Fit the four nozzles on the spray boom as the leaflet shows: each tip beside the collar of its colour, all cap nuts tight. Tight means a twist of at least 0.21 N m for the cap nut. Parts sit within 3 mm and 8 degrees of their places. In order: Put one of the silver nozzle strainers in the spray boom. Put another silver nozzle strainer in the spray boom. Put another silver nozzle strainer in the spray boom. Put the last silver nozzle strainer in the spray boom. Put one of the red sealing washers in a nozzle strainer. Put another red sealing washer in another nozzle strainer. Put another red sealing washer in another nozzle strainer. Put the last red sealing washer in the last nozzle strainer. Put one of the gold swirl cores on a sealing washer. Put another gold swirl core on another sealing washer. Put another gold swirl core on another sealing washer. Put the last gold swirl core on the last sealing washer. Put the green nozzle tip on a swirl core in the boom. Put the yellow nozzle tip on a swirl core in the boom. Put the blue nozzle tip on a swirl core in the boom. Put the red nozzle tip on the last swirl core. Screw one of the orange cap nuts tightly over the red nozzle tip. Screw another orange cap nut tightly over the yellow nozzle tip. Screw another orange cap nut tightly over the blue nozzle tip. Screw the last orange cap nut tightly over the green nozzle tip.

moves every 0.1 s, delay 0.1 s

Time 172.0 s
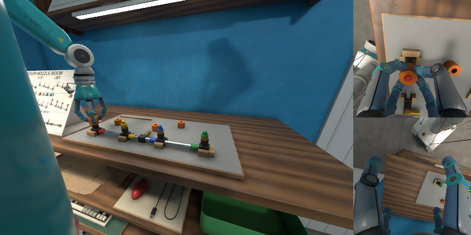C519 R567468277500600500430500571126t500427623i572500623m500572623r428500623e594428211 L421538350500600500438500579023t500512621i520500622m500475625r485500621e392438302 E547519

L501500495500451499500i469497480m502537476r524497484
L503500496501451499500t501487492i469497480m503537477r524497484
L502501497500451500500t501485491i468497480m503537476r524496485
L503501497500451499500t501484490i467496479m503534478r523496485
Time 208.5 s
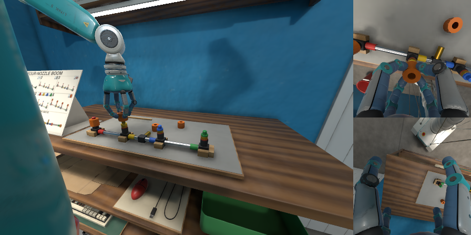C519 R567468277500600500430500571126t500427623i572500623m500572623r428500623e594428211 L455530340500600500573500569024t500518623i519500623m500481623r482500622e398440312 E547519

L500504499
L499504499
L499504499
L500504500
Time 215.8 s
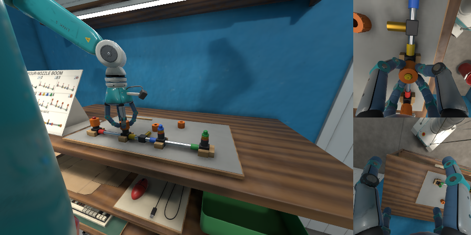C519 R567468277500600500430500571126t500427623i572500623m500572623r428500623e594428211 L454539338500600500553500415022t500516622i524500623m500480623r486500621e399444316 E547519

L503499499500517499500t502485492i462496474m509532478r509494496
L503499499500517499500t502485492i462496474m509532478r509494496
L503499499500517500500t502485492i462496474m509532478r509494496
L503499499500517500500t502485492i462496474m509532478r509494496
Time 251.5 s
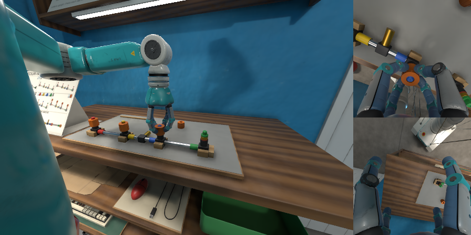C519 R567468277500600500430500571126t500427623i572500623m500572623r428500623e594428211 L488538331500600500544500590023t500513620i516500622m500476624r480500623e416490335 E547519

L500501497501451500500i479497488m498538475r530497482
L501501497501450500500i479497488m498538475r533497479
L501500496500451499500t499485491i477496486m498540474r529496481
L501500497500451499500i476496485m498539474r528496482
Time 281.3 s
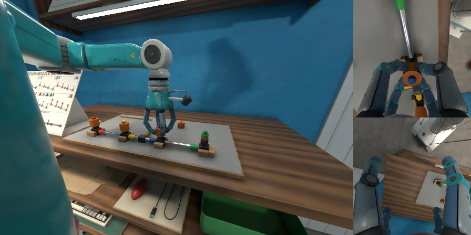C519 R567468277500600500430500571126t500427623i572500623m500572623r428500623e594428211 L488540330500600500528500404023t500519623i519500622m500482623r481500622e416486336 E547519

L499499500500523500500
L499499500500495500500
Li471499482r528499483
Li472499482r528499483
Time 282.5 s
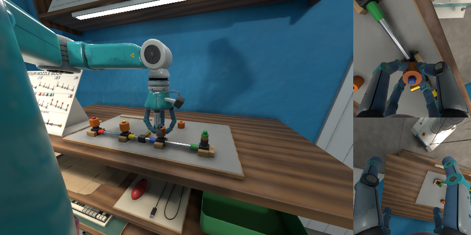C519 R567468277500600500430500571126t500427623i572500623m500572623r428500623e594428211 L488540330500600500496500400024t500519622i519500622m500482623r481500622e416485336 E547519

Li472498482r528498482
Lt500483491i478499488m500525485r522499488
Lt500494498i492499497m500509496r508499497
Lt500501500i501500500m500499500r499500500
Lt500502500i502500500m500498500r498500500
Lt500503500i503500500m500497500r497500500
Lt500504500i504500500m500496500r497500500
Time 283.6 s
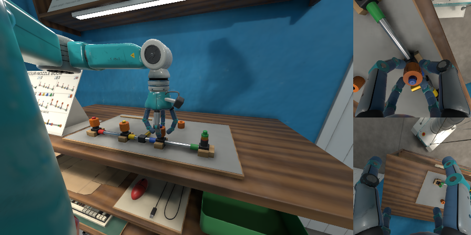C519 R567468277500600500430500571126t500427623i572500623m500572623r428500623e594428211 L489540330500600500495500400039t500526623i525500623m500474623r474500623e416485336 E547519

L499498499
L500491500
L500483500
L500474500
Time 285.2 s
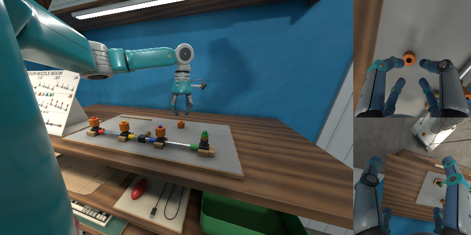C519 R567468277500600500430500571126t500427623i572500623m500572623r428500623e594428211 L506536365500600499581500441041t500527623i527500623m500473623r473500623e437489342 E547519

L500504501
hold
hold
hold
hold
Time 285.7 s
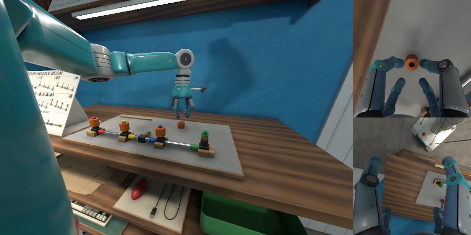C519 R567468277500600500430500571126t500427623i572500623m500572623r428500623e594428211 L506538367500600500585500447041t500527623i527500623m500473623r473500623e438491342 E547519

hold
L499498499
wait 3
L498507500
L497515500500500501500
L498519500
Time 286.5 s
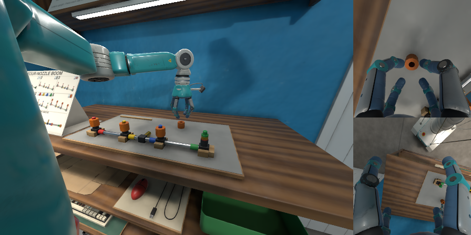C519 R567468277500600500430500571126t500427623i572500623m500572623r428500623e594428211 L506539367501600500585500447041t500527623i527500623m500473623r473500623e437491342 E547519

L499518500
L499514499
L499508499
L500503499
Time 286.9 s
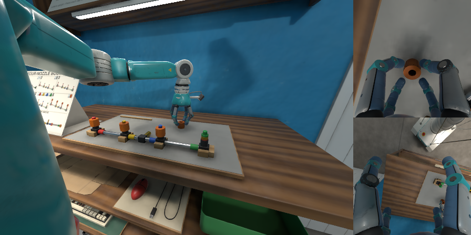C519 R567468277500600500430500571126t500427623i572500623m500572623r428500623e594428211 L506547367499600500585500447041t500527623i527500623m500473623r473500623e438494341 E547519

hold
L499499500
hold
hold
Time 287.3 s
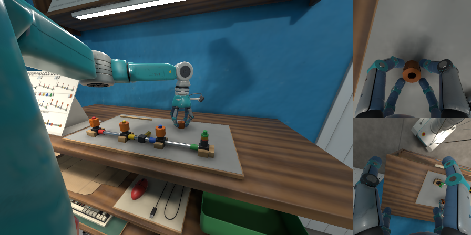C519 R567468277500600500430500571126t500427623i572500623m500572623r428500623e594428211 L506548367500600500585500447041t500527623i527500623m500473623r473500623e438495341 E547519

hold
Lt500495500i496500500m500506499r504500500
hold
Lr504500500
Lt500495500i496500500m500505500r505500500
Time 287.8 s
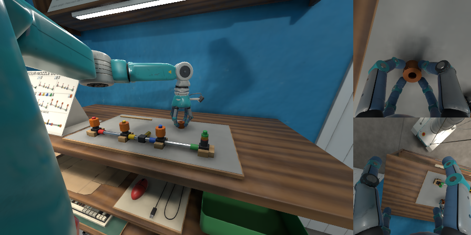C519 R567468277500600500430500571126t500427623i572500623m500572623r428500623e594428211 L506548367500600500585500447032t500523623i524500623m500477623r475500623e438495341 E547519

Lt500495500i496500500m500504500
Lt500495500m500504500r505500500
Lt500501500i496500500m500499500r505500500
Li501500500r505500500
Lt500494497i494500497m500508497r506500497
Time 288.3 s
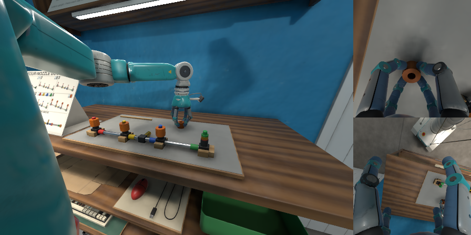C519 R567468277500600500430500571126t500427623i572500623m500572623r428500623e594428211 L506548367500600500585500447029t500520624i521500623m500478623r480500624e438495341 E547519

L500499499t500484493i481500491m500520490r518500490
Lt500478489i472500484m500529484r526500483
hold
L500494499500498500500m500528484
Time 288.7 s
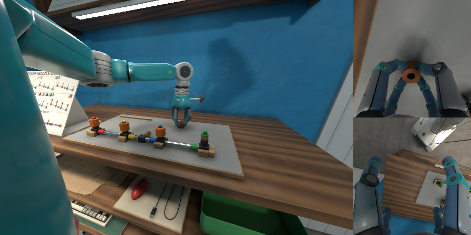C519 R567468277500600500430500571126t500427623i572500623m500572623r428500623e594428211 L506548367500600500585500447024t500518623i520500622m500480622r482500622e438495341 E547519

L500488498500495500500t500480489i473500484r525500484
L501480496500492499500m500528483r526500484
L502473491500490499500t500479488i472500483m500529482
L505470481500488500500r527500483
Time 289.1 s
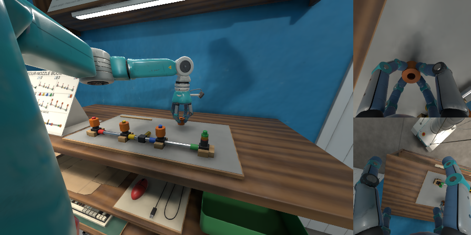C519 R567468277500600500430500571126t500427623i572500623m500572623r428500623e594428211 L506543366500600500589500454024t500518623i520500622m500480622r482500622e438493341 E547519

L509470468500487500500i471500482m500530481
L512474459500487500500t500478487r528500482
L514479454500487500500e510494502
L515486452500487500500e513494502
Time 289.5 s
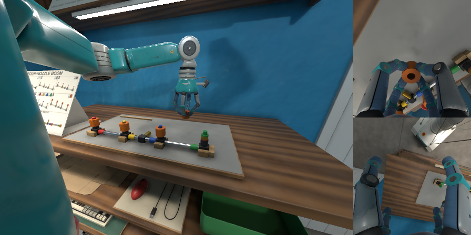C519 R567468277500600500430500571126t500427623i572500623m500572623r428500623e594428211 L511531352500600500596500472024t500518623i520500622m500481622r482500622e439490342 E547519

L515490451500487500500e517492502
L514493451500487500500e519491502
L513495452500487500500e522495501
L512496458499488499500e522494500
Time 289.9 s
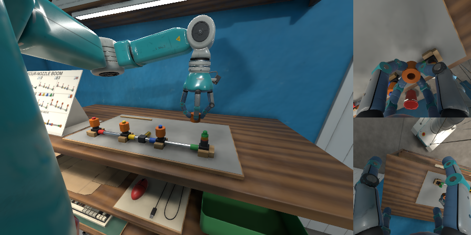C519 R567468277500600500430500571126t500427623i572500623m500572623r428500623e594428211 L517528331500600501600500491024t500518623i520500622m500481622r483500622e446487343 E547519

L510497466499490499500e518493500
L506498477500494500500
L502499489
Lr527500483
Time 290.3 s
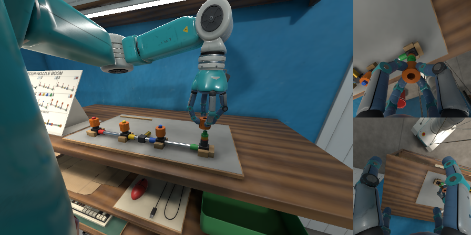C519 R567468277500600500430500571126t500427623i572500623m500572623r428500623e594428211 L521527318500600501600500502024t500518623i520500622m500481622r483500622e454484343 E547519

hold
hold
L500499501
L501501503
L501502504
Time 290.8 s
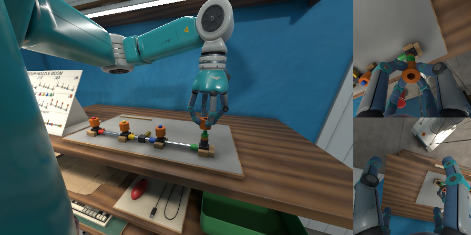C519 R567468277500600500430500571126t500427623i572500623m500572623r428500623e594428211 L522527319500600500600500502024t500518623i520500622m500481622r482500622e454485343 E547519

L501502503
L500503501
L500504500
L500504500
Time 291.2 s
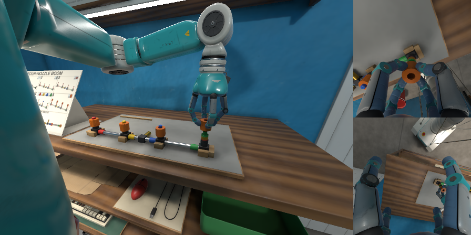C519 R567468277500600500430500571126t500427623i572500623m500572623r428500623e594428211 L522529320500600500600500502024t500518623i520500622m500481622r482500622e454485343 E547519

L499504500
L499504499
L499504499
L500504499
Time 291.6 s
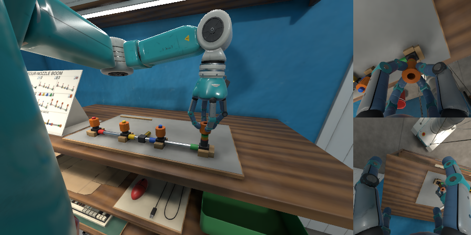C519 R567468277500600500430500571126t500427623i572500623m500572623r428500623e594428211 L522531320500600500600500502024t500518623i520500622m500481622r482500622e454487343 E547519

L500504500i471499482r526499484
L499504500
L499504499
L499504499
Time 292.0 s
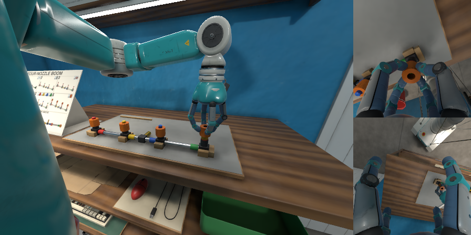C519 R567468277500600500430500571126t500427623i572500623m500572623r428500623e594428211 L522534320500600500600500502024t500518623i520500622m500481622r482500622e454488343 E547519

L499504499
L499504500
L500504500
L500503499
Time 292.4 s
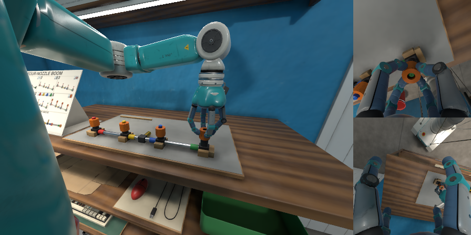C519 R567468277500600500430500571126t500427623i572500623m500572623r428500623e594428211 L522536320500600500600500503024t500518623i520500622m500481622r482500622e453489343 E547519

L500502499
L499502499
L499502499t500477486i471499481m499531480r526499484
L499499499
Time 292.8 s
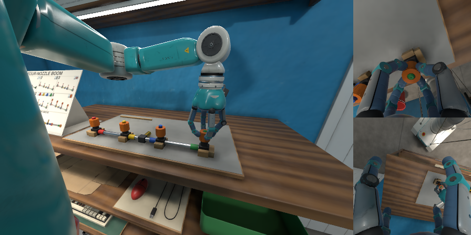C519 R567468277500600500430500571126t500427623i572500623m500572623r428500623e594428211 L522537320500600500600500503024t500518623i520500622m500481622r482500622e453490342 E547519

hold
Li471499482m499531480r526499485
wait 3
L499499500500498500500i471499482m499531480r526499484
L500499500500484500500i471499482m499531480r526499485
L500500500500466499500i471499482m499531480r526499485
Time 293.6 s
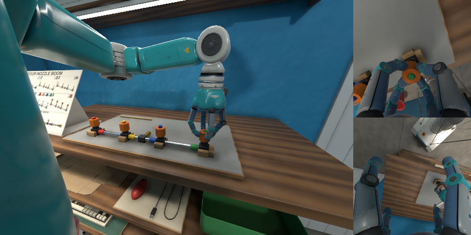C519 R567468277500600500430500571126t500427623i572500623m500572623r428500623e594428211 L522537320500600500600500506024t500518623i520500622m500481622r482500622e453490342 E547519

L500501501500455499500i471499482m499531480r526499485
L498501501500452500500i470499482m499531480r525499485
L496501501500451500500t500480487i469499481m499533479r523498486
L497501500501451500500i470498481m499533479r525498485
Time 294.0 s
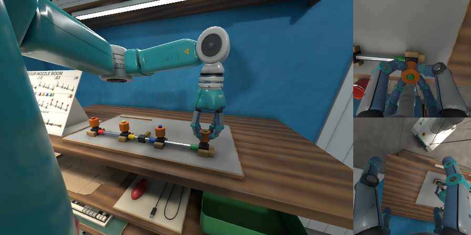C519 R567468277500600500430500571126t500427623i572500623m500572623r428500623e594428211 L522538320501600500577500564024t500516622i520500622m500479623r482500622e453491342 E547519

L497501499501451501500i471498481m499533479r526498484
L497501498500451500500t500481489i472498482m499534479r526498484
L498501498500451500500i472498482m499534478r527498483
L499501497500451500500i473497483m499535478r527497483
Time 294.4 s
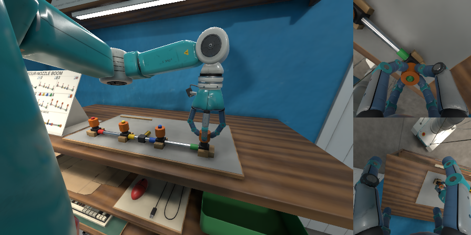C519 R567468277500600500430500571126t500427623i572500623m500572623r428500623e594428211 L522538321500600500518500598024t500515621i518500621m500477623r482500622e453493342 E547519

L500501497500450500500t500482489i473497483m499535477r527497483
L500500498501451499500i472497483m498534478r527497484
L500500498500451499500i472497483m498535477r526496484
L500500497500463499500i470496482m498535477r524496486
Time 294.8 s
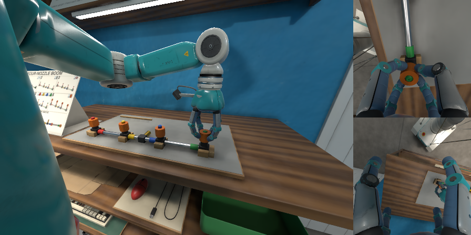C519 R567468277500600500430500571126t500427623i572500623m500572623r428500623e594428211 L522538321500600500451500587023t500515621i520500622m500478623r483500622e453496341 E547519

L500500499500481500500i470496481m499534477r525496485
Li470496482m499534478r525496485
Li470496482m499534478r523496486
Li469496481m499534477r523496486
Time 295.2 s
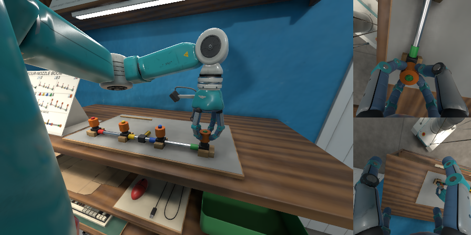C519 R567468277500600500430500571126t500427623i572500623m500572623r428500623e594428211 L522538321500600500431500573023t500515622i521500622m500478623r484500622e453497341 E547519

L500500498500511500500t500482489i469496481m499534477r523495486
L501500498500529500500i469495481m499534477r523495486
L501499499500542500500i469495481m499534477r523495486
L501499499500547500500i469495481m499534477r523495486
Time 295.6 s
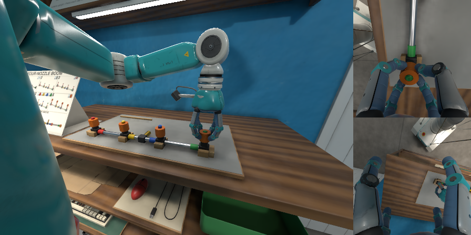C519 R567468277500600500430500571126t500427623i572500623m500572623r428500623e594428211 L522538321500600500453500589023t500515622i521500622m500478623r484500622e453497341 E547519

L501499499500547500500i469495481r523495486
L501499499500547500500t500483490i469495481r523495486
L500499498500547500500i469495481r523494486
L500499498500547500500i469495481r523494486
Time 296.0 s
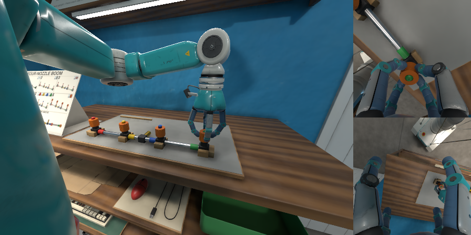C519 R567468277500600500430500571126t500427623i572500623m500572623r428500623e594428211 L523538321500600500522500598023t500515622i521500622m500478623r484500622e453494342 E547519

L500500498500546500500i469495481r523494486
L500499498499546500500i469494480r523494486
L499499497499547500500i469494480r522494486
L499499497500547500500i469494480r522494486
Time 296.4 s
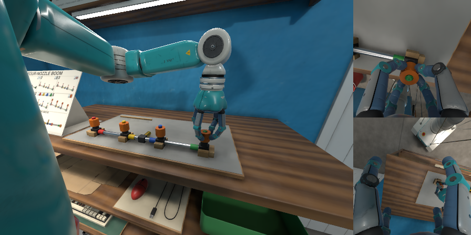C519 R567468277500600500430500571126t500427623i572500623m500572623r428500623e594428211 L523538320500600500579500562023t500515622i521500622m500478623r484500622e454492342 E547519

L499499497500547500500i469494480m500535476r522494486
L498500498500547500500t500484491i469494481r522493487
L498500498499546500500i469494480r522493487
L498499498499546500500i469494480r522493487
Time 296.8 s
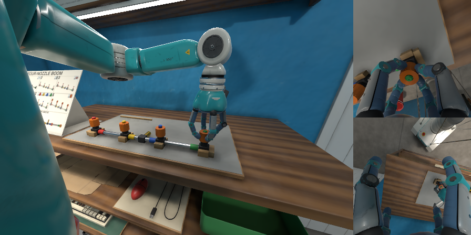C519 R567468277500600500430500571126t500427623i572500623m500572623r428500623e594428211 L523538319500600501600500497023t500515622i521500622m500478623r484500622e454490342 E547519

L498499498499546500500i469494480m501535476r522493487
L498500498499547500500i469494480m501535476r522493487
L498499498499547500500i469493480r521493487
L498499499500547500500i469493480m501535475r521493487
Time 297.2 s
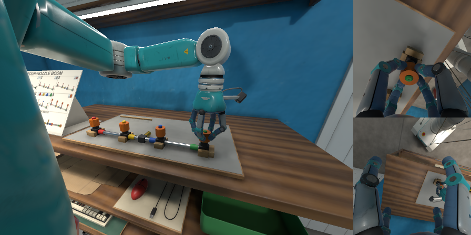C519 R567468277500600500430500571126t500427623i572500623m500572623r428500623e594428211 L522539319500600500575500434023t500515622i521500622m500478623r484500622e453489343 E547519

L498500499500547500500i469493480m501535475r521492487
L498499499499547501500t500485492i469493481m501535476r521492488
L498499499499547501500i469493481m501535476r521492488
L498500500499546501500i469493481m501535475r521492488
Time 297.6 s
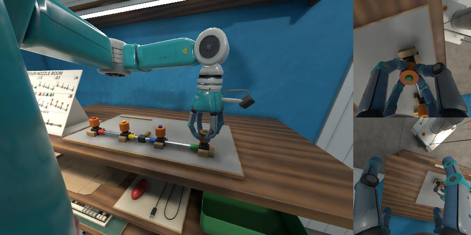C519 R567468277500600500430500571126t500427623i572500623m500572623r428500623e594428211 L521539319500600500516500401023t500515622i521500622m500478623r484500622e452487343 E547519

L499500500500547500500i469493481m501535475r521492488
L499500500500547500500i469493481m501535475r521492488
L499499500500547501500i469492481m501535475r521492488
L499499500500547501500i469492480m501535475r521492487
